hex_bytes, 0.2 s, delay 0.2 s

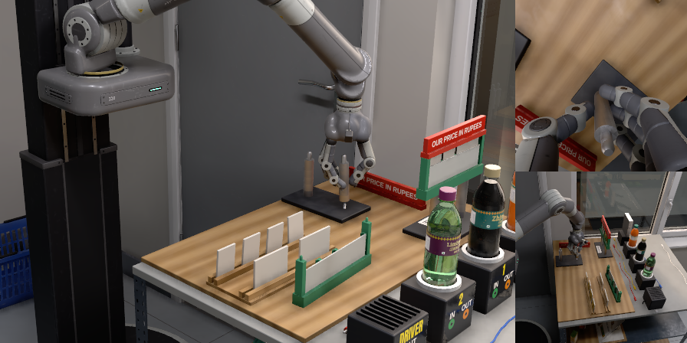R 226 756 1947, 0 100 0, -99 0 13, 21, tips 0 -21 175, 30 6 176, 0 23 178, -30 7 177. Base. Camera 865, 0 36 93, 100 -1 0

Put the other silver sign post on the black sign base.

7FE7FA82F7FF8017F7F5C800800800800800800800800800800800800800800800
